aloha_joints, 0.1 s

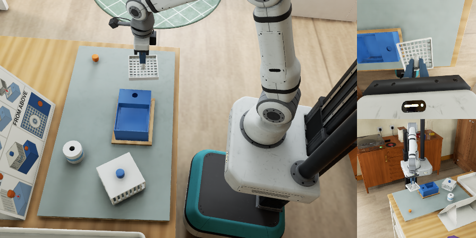R joints 16 17 110 0 52 -25, 514 -130 978, 0 0 -100, 16 -99 1, 13. Torso joints 457. Base. Camera 339 610 1816, 2 -53 -85, -99 -15 7
[0.277, 0.304, 1.925, -0.005, 0.908, -0.437, 0.12, 0.457, 0.000, 0.000, 0.000]

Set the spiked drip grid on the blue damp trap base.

[0.172, 0.249, 1.937, -0.006, 0.952, -0.297, 0.00, 0.457, 0.000, 0.000, 0.000]
